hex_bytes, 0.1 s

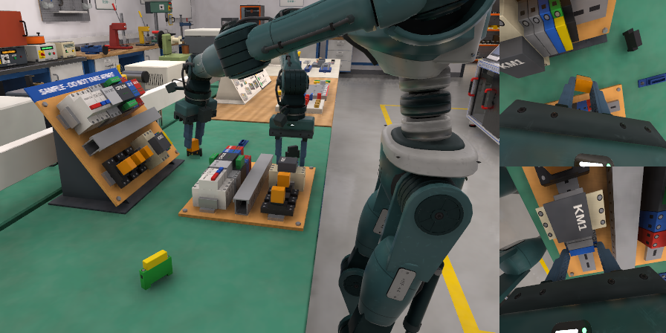R 109 362 944, 0 100 -1, -97 0 23, 51. L -157 325 1000, -16 98 14, 65 0 76, 27. Base. Camera 420, 0 37 93, 100 0 0

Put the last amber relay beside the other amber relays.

8018017E38008008007D97F18027DB7FA7FB813D53800800800
